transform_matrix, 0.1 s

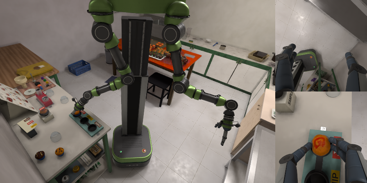R 96 -510 66, -28 -44 -85, -84 54 0, 44, tips 0 -33 146, 12 28 146, -12 30 147. L 440 592 168, 3 1 -100, 96 -28 2, 126, tips 0 75 145, 12 -74 147, -12 -74 147. Base. Camera 993 -86 1022, -77 9 -63, 7 100 5
right matrix: -0.457 -0.844 -0.279 0.096 -0.719 0.536 -0.443 -0.510 0.524 -0.002 -0.852 0.066; gripper: 0.044; thumb: 0.000 -0.033 0.146; index: 0.012 0.028 0.146; middle: -0.012 0.030 0.147
left matrix: 0.283 0.959 0.027 0.440 0.959 -0.283 0.015 0.592 0.022 0.022 -1.000 0.168; gripper: 0.126; thumb: 0.000 0.075 0.145; index: 0.012 -0.074 0.147; middle: -0.012 -0.074 0.147
base: 0.000 0.000 0.000

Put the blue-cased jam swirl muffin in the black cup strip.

right matrix: -0.457 -0.845 -0.279 0.096 -0.719 0.535 -0.444 -0.510 0.524 -0.003 -0.852 0.061; gripper: 0.041; thumb: 0.000 -0.031 0.145; index: 0.012 0.027 0.146; middle: -0.012 0.028 0.147
left matrix: 0.283 0.959 0.028 0.440 0.959 -0.283 0.015 0.592 0.023 0.023 -0.999 0.168
